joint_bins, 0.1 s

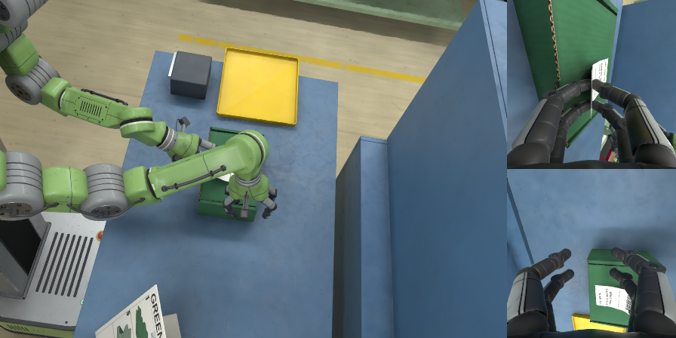R joints -20 35 16 61 129 131 -30, 638 -9 958, 17 0 -99, -99 -2 -17, 58, tips 18 -37 146, 18 37 146, -18 37 147, -18 -37 146. L joints -19 -34 39 98 143 60 10, 537 115 921, 82 1 -57, 57 3 82, 0, tips 19 6 146, 18 -5 145, -18 -5 146, -18 6 145. Torso joints 748. Base. Camera 555 -567 2064, 6 52 -85, 99 11 13

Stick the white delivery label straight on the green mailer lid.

122 140 119 117 134 115 143 118 128 128 128 128 128 128 128 128 128 128 128 128 128 128 128 128 128 128 128 0 128 128 128 128 128 128 128 128 128 128 128 128 128 128 128 128
